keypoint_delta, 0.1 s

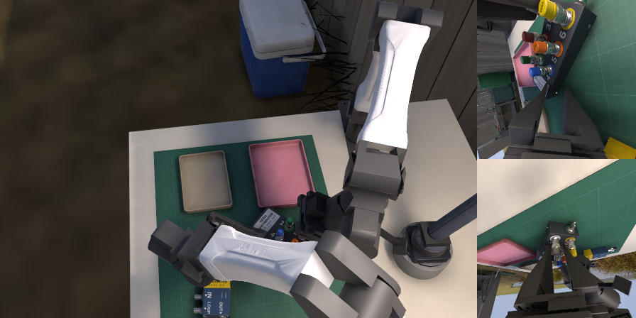R 149 842 388, -49 87 7, -13 0 -99, 23. L 40 871 403, 35 66 67, -30 75 -59, 33. Camera 1719, 0 83 56, 100 0 0

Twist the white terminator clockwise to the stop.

R500497500501500506500500496 L500500500501497503499503497
